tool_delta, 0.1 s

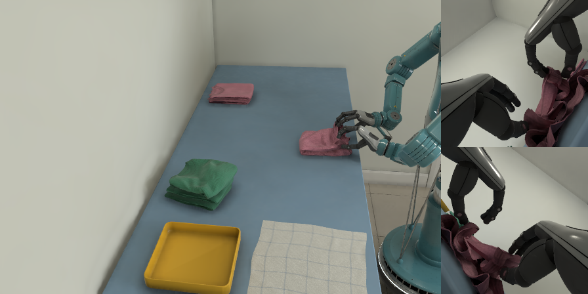R 461 904 1625, -89 46 -1, -45 -87 -23, 29, tips 15 25 124, 21 69 125, 4 69 125. L 442 903 1514, -82 46 33, 34 87 -37, 29, tips 15 -25 124, 21 -69 125, 4 -69 125. Base. Camera 966, -2 52 86, 100 4 0

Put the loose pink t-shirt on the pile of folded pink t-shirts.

R501500498500500500499t500500500i500500500m500500500 L500501499t500501500i500500500m500500500 B500500500
